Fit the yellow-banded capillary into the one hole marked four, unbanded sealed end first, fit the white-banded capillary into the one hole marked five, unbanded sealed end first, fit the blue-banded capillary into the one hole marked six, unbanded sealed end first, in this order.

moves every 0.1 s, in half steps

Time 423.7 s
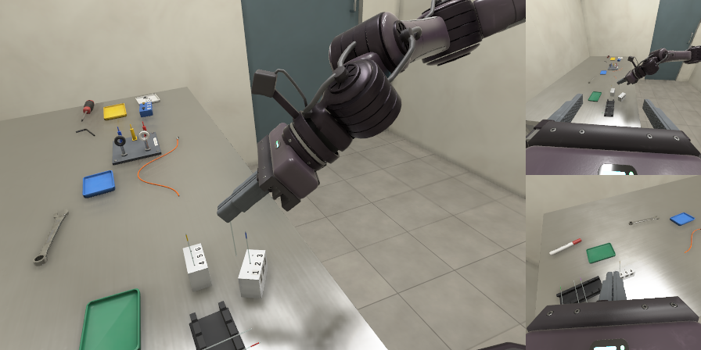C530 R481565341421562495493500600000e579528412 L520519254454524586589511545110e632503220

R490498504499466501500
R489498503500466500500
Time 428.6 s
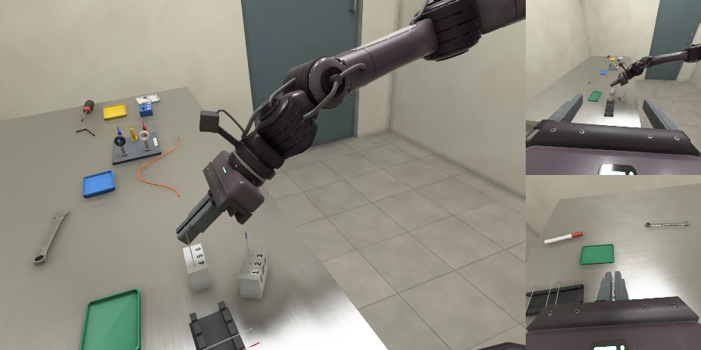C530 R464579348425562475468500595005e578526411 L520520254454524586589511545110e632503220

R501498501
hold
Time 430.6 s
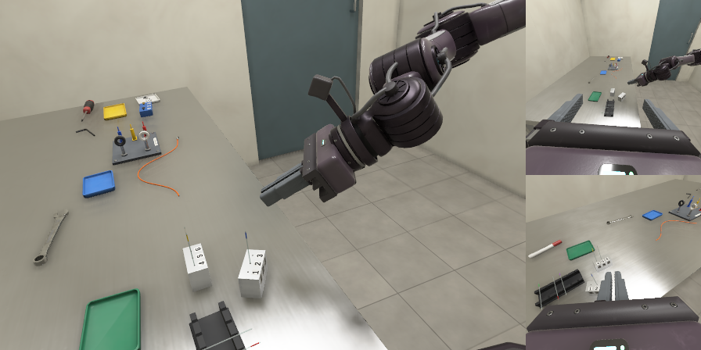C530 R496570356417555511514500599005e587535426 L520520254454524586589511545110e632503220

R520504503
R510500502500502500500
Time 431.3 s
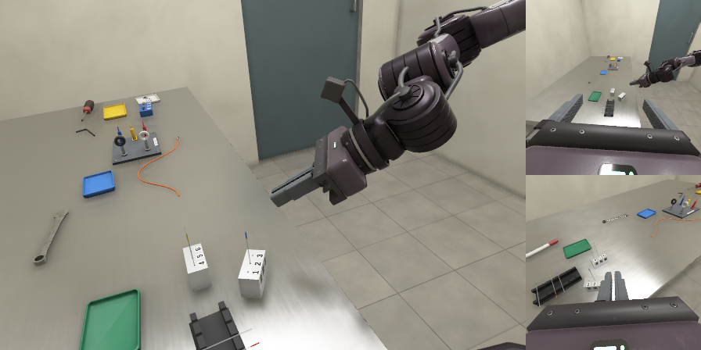C530 R499571356417555514516500599005e587536426 L520520254454524586589511545110e632503220

hold
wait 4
R499498493
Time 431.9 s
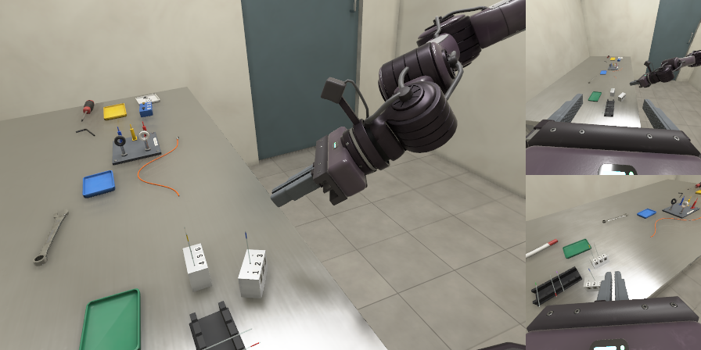C530 R499571356418555514517500599005e587536426 L520520254454524586589511545110e632503220

R495500480
R489502463
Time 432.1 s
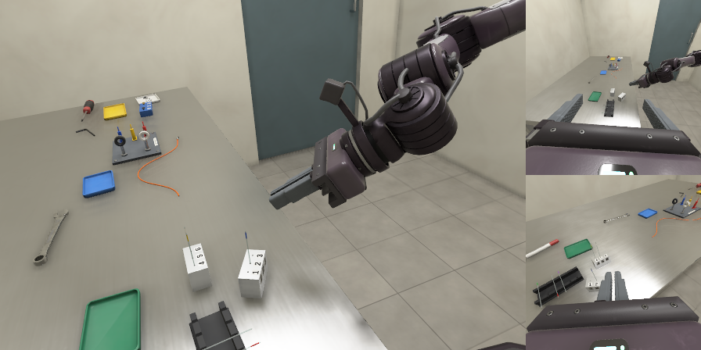C530 R498571354418555514516500599005e586536424 L520519254454524586589511545110e632503220

R482504453
R480508453
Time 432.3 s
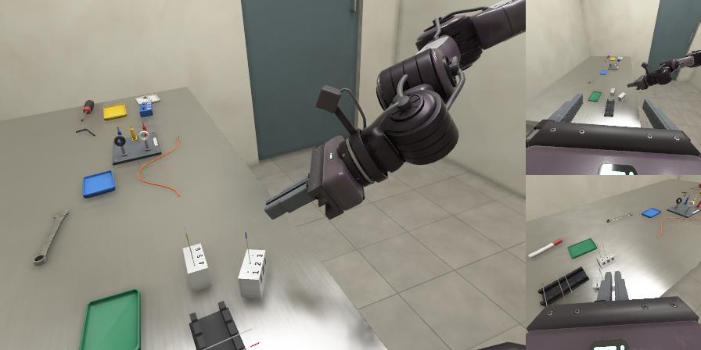C530 R496571349418555514517500599005e584536419 L520520254454524586589511545110e632503220

R477518461
R473532481
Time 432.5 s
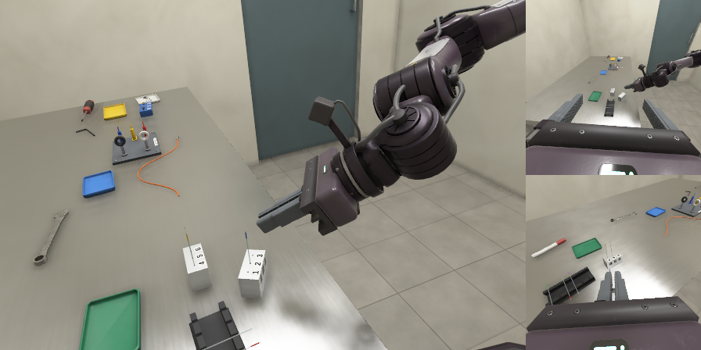C530 R493574344418555514517499599005e582534414 L520520254454524586589511545110e632503220

R469540499
R472540508499500501500
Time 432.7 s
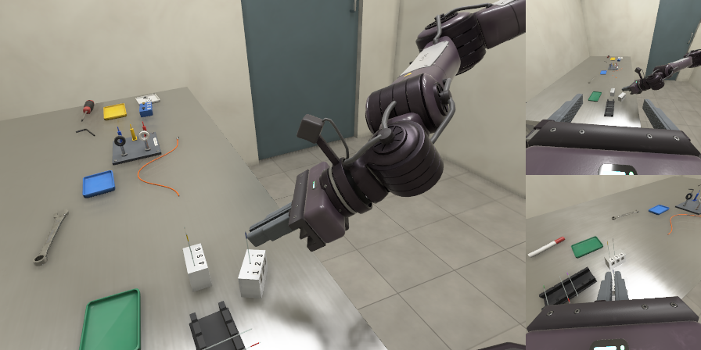C530 R489578344418555514517499599005e581533411 L520520254454524586589511545110e632503220

R479534507
R487522504
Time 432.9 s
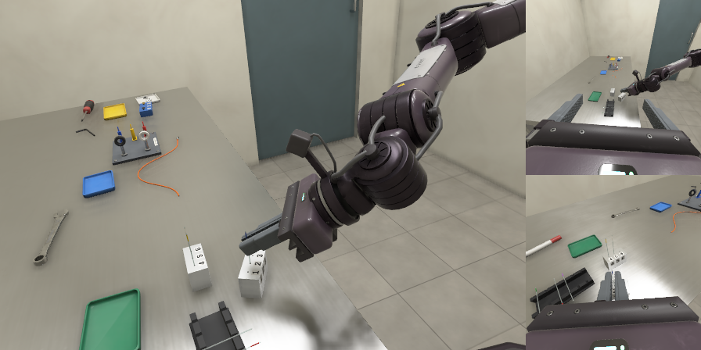C530 R486583344417555514517500599005e580533410 L520520254454524586589511545110e632503220

R493510504
R499504501
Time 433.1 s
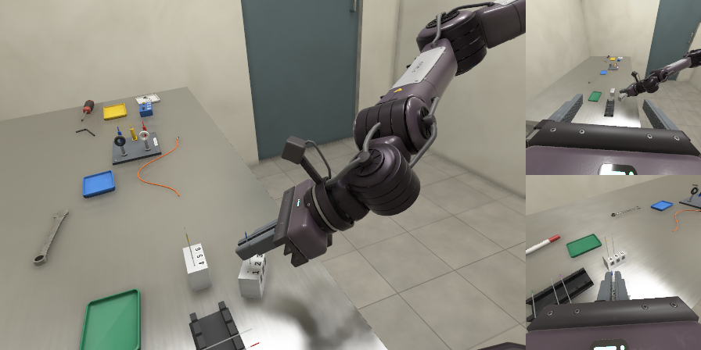C530 R485584345417555514517500599005e580533409 L520520254454524586589511545110e632503220

hold
R501500501
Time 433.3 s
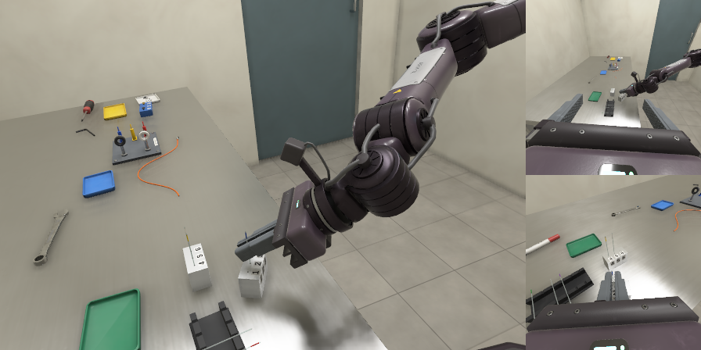C530 R485584344417555514517500599005e580533409 L520519254454524586589511545110e632503220

hold
R503498500
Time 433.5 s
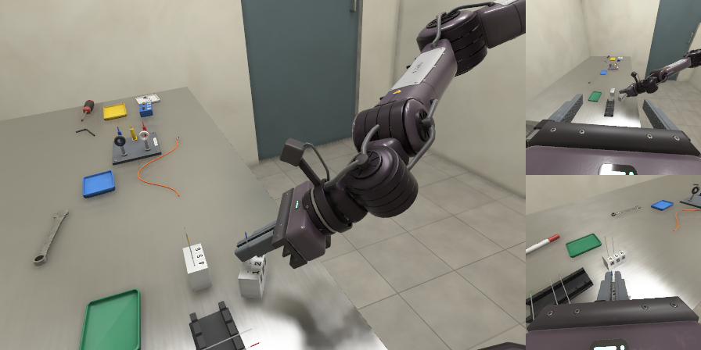C530 R485585345417555514517500599005e580533409 L520520254454524586589511545110e632503220

hold
hold
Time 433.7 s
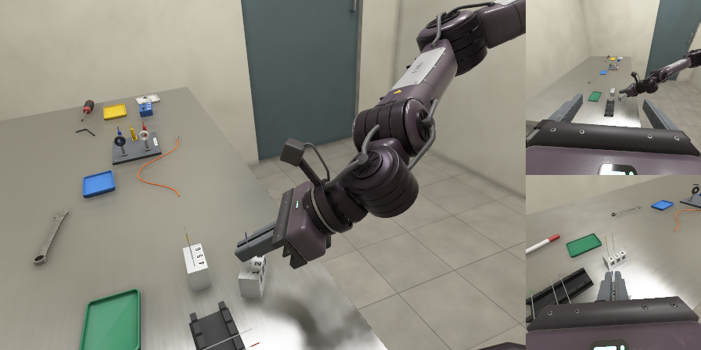C530 R485585345417555514517500599005e580533409 L520520254454524586589511545110e632503220

hold
R503498503500500500497
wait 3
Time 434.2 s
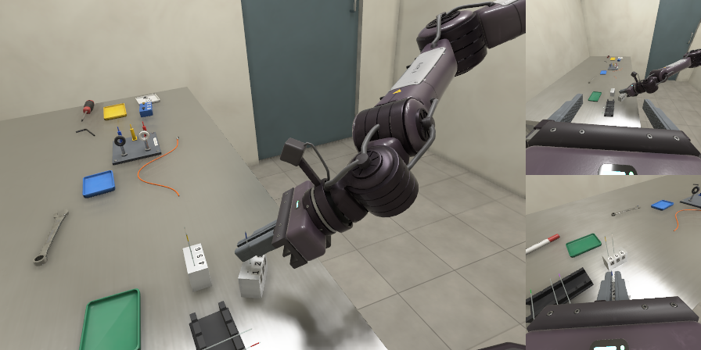C530 R485585345417555514517500599001e580533409 L520520254454524586589511545110e632503220

hold
hold
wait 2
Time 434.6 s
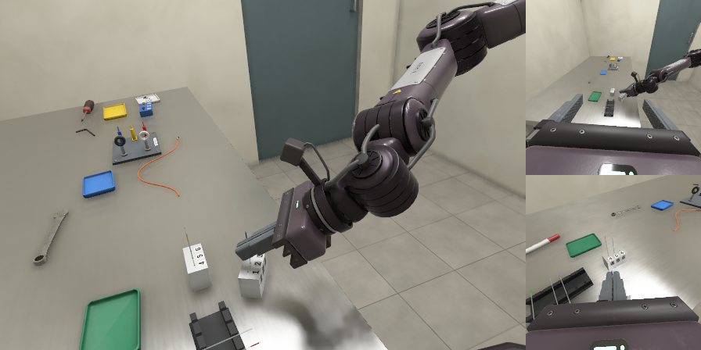C530 R485585345417555514517500599000e580533409 L520520254454524586589511545110e632503220

R503490500
R503482500
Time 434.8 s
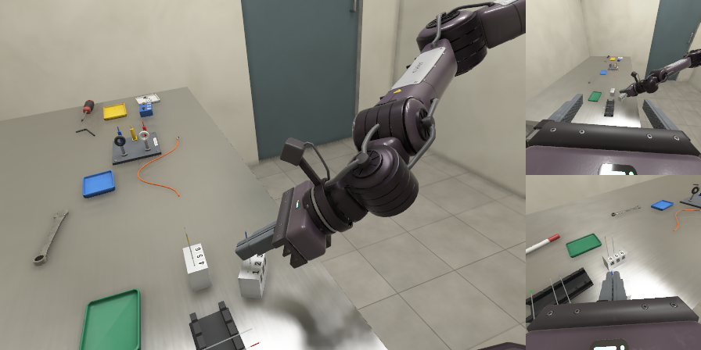C530 R485584344417555514517500599000e580532409 L520520254454524586589511545110e632503220

R501472501
R501462501
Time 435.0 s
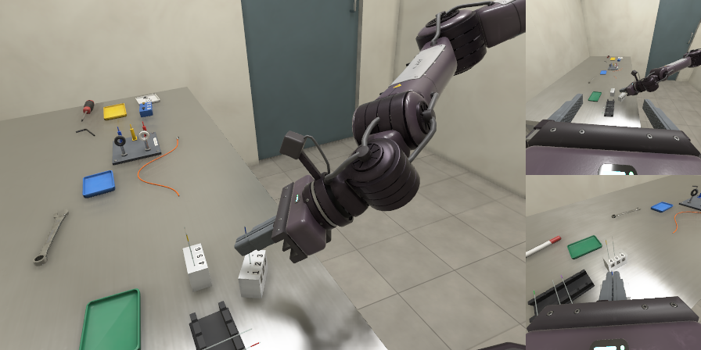C530 R485581344417555514517500599000e580532409 L520520254454524586589511545110e632503220

R501452501
R503452503
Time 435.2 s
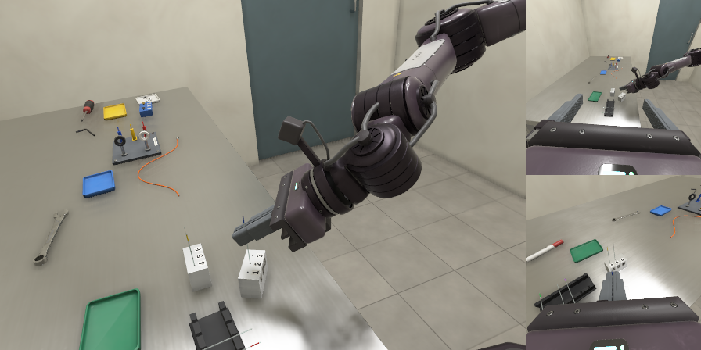C530 R485576344417555514517500599000e580532410 L520520254454524586589511545110e632503220

R499464504500498500500
R491478506500492500500
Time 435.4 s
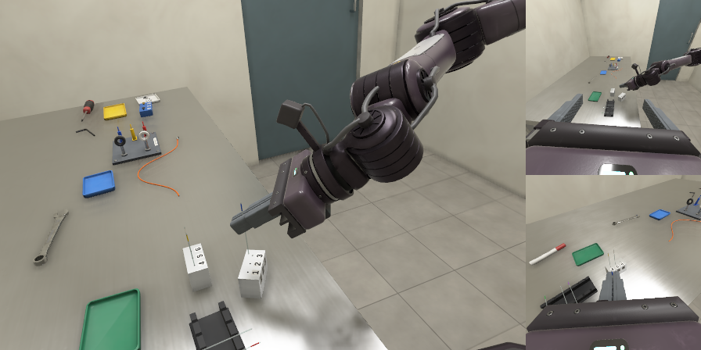C530 R484572345417555513516500599000e580531411 L520519254454524586589511545110e632503220

R484488504500482500500
R482492504500472500500
